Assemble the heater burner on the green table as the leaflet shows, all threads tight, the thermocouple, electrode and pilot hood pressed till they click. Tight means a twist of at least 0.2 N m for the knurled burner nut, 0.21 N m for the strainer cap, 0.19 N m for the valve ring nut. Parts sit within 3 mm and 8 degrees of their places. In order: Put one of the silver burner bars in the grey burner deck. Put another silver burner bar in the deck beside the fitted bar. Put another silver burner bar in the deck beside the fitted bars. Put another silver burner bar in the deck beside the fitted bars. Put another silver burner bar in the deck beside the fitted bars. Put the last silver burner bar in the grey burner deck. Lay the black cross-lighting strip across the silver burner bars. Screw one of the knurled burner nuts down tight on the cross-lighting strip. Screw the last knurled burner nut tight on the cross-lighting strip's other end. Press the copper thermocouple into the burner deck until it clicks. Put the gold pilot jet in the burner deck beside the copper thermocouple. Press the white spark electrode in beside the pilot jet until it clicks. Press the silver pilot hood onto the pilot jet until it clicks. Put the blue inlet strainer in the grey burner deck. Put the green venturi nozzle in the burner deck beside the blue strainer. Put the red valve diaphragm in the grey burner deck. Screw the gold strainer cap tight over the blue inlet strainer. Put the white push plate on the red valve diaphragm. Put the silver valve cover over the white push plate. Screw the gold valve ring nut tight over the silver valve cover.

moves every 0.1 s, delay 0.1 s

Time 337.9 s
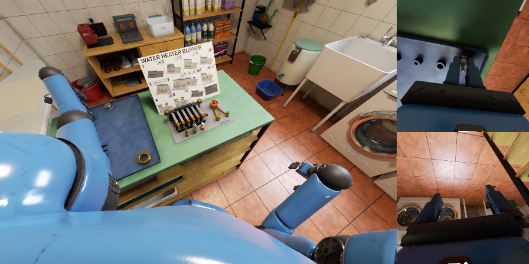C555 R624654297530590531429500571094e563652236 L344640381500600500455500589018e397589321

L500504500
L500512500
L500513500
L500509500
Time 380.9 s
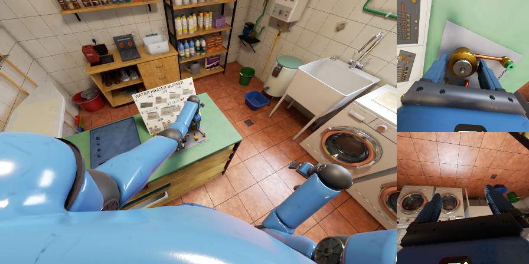C555 R624653297530590531429499571094e563652236 L495693398500600500570500429068e473619323

L500499500500482500500
L500500500500495500500
hold
hold
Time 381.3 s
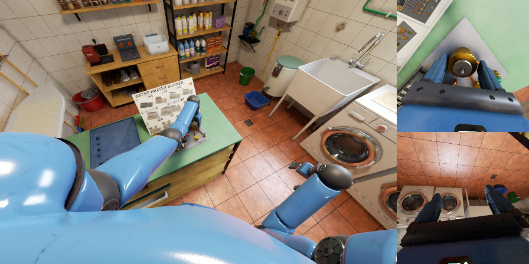C555 R624653297530590531429499571094e563652236 L495693398500600500590500456068e473619323

hold
hold
L499500499
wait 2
L500499500
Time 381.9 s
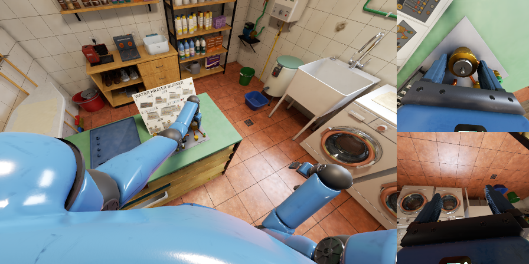C555 R624653297530590531429499571094e563652236 L495693398500600500590500456068e473619323

hold
L500499500500500500460
L500500500500500500460
L500500500500500500460
hold
L500499500500500500490
L500499500500500500490
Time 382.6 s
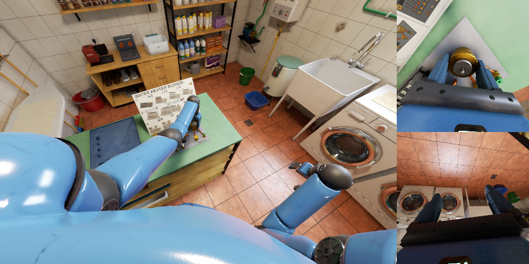C555 R624653297530590531429499571094e563652236 L495693398500600500590500456059e473619323

L500499500500501500490
L500499500500513500500
L500499500500529500500
L500499500500543500500
L500499500500553500500
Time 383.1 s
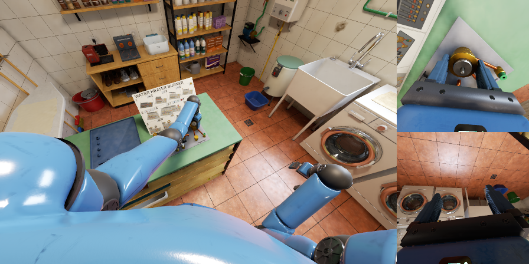C555 R624653297530590531429499571094e563652236 L495693398500600500578500438058e473619323

L500499500500558500500
L500499500500558500500
L500499500500558500500
L500499500500558500500
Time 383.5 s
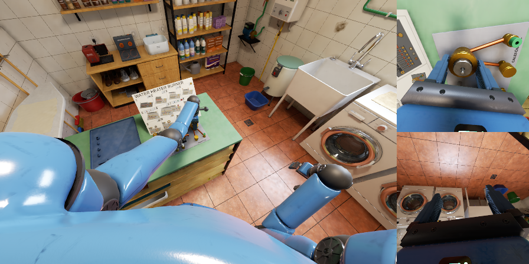C555 R624653297530590531429499571094e563652236 L495693398500600500506500400058e473619323

L499499500500558500500
L499499500500559500500
L500499500500559500500
L500499500499558500500
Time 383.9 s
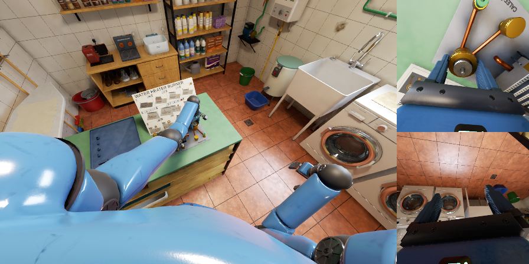C555 R624653297530590531429499571094e563652236 L495693398500600500426500433058e473619322

L500499500499558500500
L500499500500559500500
L500499500500558500500
L500499500500558500500
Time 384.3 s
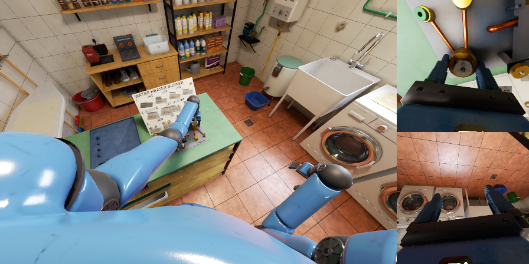C555 R624653297530590531429499571094e563652236 L495693398500600500401500515058e473619323

L500499500500558500500
L500499500500558500500
L500499500500559500500
L500499500500559500500
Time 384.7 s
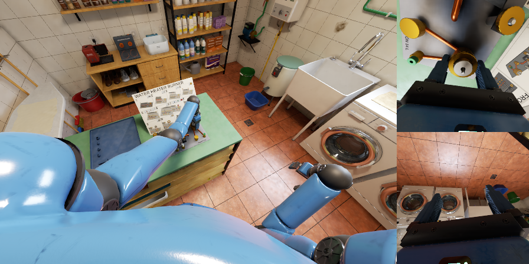C555 R624653297530590531429499571094e563652236 L495693398500600500449500586058e473619323

L500499500500558500500
L500499500500558500500
L500499500500558500500
L500499500500559500500
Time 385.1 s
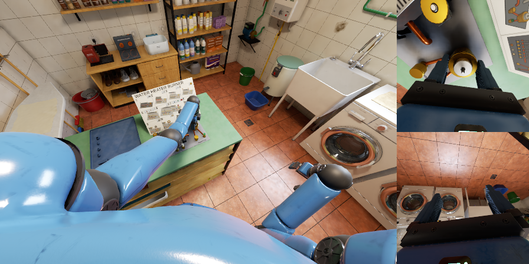C555 R624653297530590531429499571094e563652236 L495693398500600500534500594058e473619323

L500499500500559500500
L500499500500558500500
L500499500500552500500
L500499500500544500500
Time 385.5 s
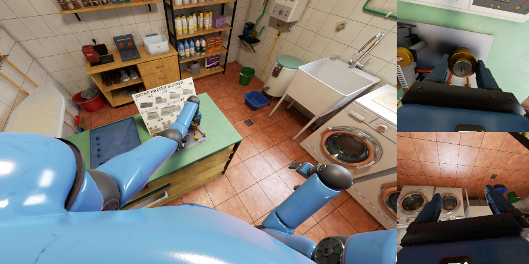C555 R624653297530590531429499571094e563652236 L495693398500600500595500532058e473619323

L500499500500528500500
L500499500500511500500
hold
hold
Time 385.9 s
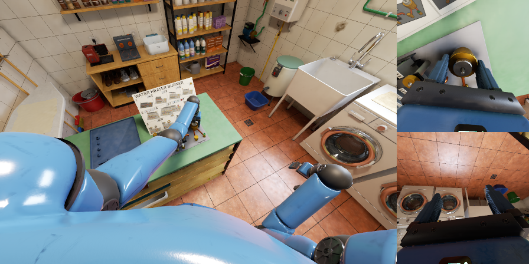C555 R624653297530590531429499571094e563652236 L495693398500600500599500489058e473619323

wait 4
L500499500500500500510
L500499500500500500509
hold
hold
hold
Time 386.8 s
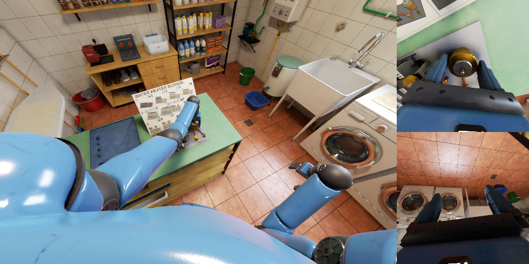C555 R624653297530590531429499571094e563652236 L495693399500600501599500489068e473619323

hold
L500500500500494500500
L500500500500479500500
L500499500500464500500
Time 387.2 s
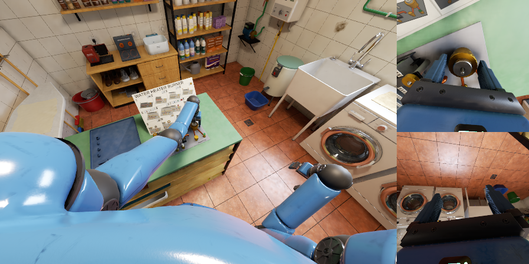C555 R624653297530590531429499571094e563652236 L495693399500600500600500497067e473619323

L499499499500451500500
L499500499500444500500
L500500500499442500500
L500499500500442500500
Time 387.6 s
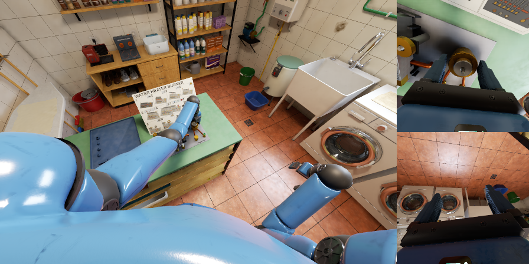C555 R624653297530590531429499571094e563652236 L495693398500600500575500566067e473619323

L500499500500442500500
L500501499500442500500
L500499500500442500500
L500500499500442500500
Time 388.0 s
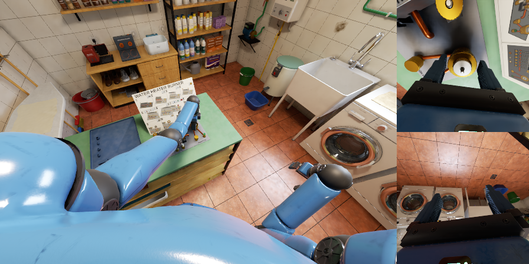C555 R624653297530590531429499571094e563652236 L495693398500600500496500600067e473619323

L500500500500442500500
L500500500500441500500
L500499500500441500500
L500499500500442500500
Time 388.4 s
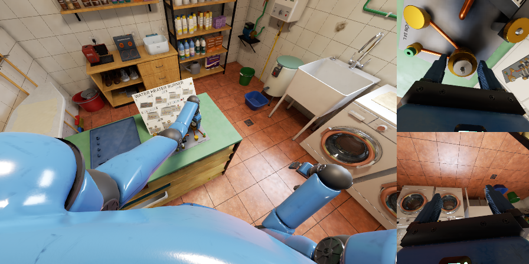C555 R624653297530590531429499571094e563652236 L495693399500600500420500559067e473619323

L500500500500442500500
L500500500500442500500
L500500499500442500500
L500499499500441500500
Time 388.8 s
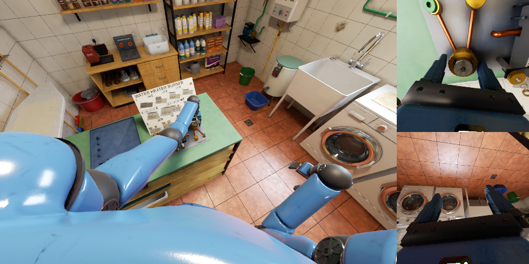C555 R624653297530590531429499571094e563652236 L495693399500600500403500476067e473619323

L500500500500441500500
L500500500500442500500
L500499500500442500500
L500499500501442500500
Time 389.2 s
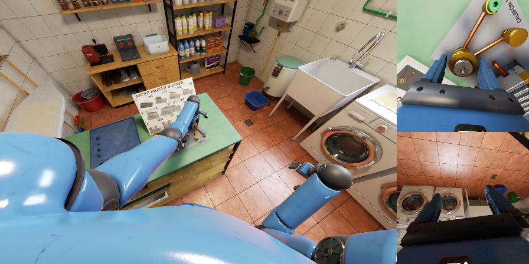C555 R624653297530590531429499571094e563652236 L495693398500600500458500409067e473618323

L500500500501442500500
L500500499500441500500
L500500500500442500500
L500500500500445500500
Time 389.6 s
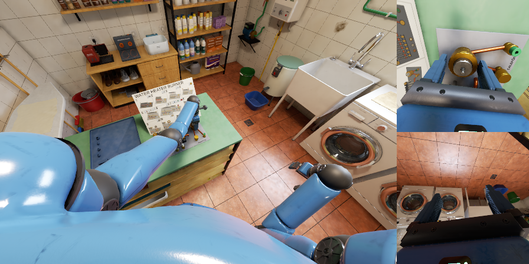C555 R624653297530590531429499571094e563652236 L495693398500600500544500410067e473619323

L500500500500451500500
L500499500500463500500
L500499500500482500500
hold
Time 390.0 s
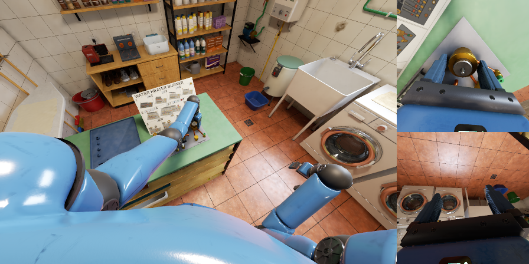C555 R624653297530590531429499571094e563652236 L495693398500600500589500455067e473619323

hold
L500500500500500500460
L500500500500500500460
L500500499500500500460
L500499499500500500460
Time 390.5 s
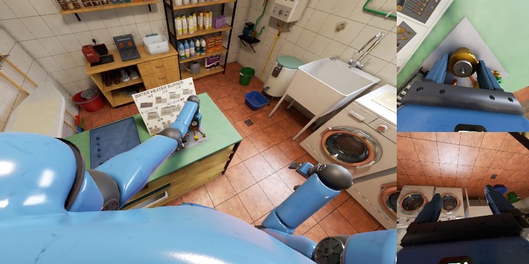C555 R624653297530590531429499571094e563652236 L495693399500600500590500456059e473618323

L499499499500501500490
L499499499500513500490
L499500499500529500490
L499500500500543500500
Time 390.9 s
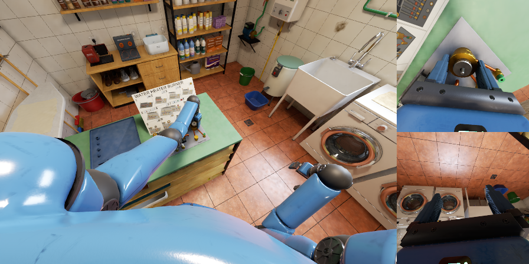C555 R624654297530590531429499571094e563652236 L495693398500600500583500444059e473619323

L499500500500553500500
L499500500500558500500
L499500500500558500500
L499500500500558500500
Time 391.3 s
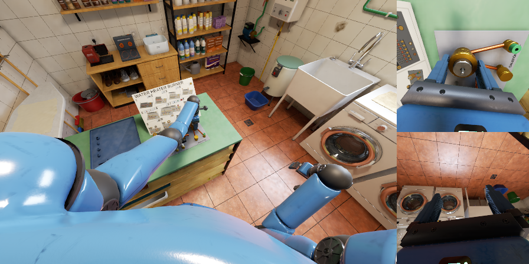C555 R624654297530590531429499571094e563652236 L495693398500600500528500404059e473619323

L499500500500559500500
L499500501500559500500
L499500501500559500500
L499500501500559500500
